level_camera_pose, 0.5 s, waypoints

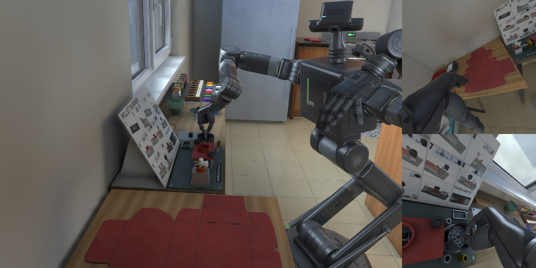R 32 533 1424, 0 100 -1, -83 1 56, 0, tips 15 36 124, 16 58 125, 6 45 63, -10 43 56, -22 42 51. L 364 296 865, 0 100 0, 96 0 28, 96, tips 15 12 123, 21 -106 124, 4 -106 125, -13 -107 122, -28 -104 102. Base. Camera 630, 1 36 93, 100 -2 0
R508633606500600499417501556000t500500500i500500500m500500500r500500500l500500500 L591574466500600500596500528096t500500500i500500500m500500500r500500500l500500500 B500500500

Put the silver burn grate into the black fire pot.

R508637606500600499417501556000t502511497i502489496l501500500
